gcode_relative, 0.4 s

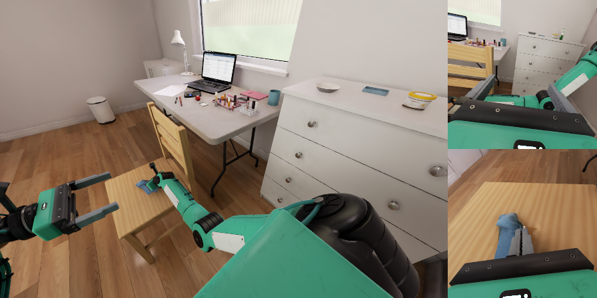R 852 -88 467, 76 30 -58, 37 -93 0, 2. L 496 23 852, -3 -100 -8, -100 3 -2, 110. Camera 121 -54 1178, 60 -50 -62, -64 -77 0

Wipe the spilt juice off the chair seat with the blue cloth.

T1 G91 G1 X-23.1 Y-12.0 Z1.2 A0.0 B0.1 C-0.6 S0.3
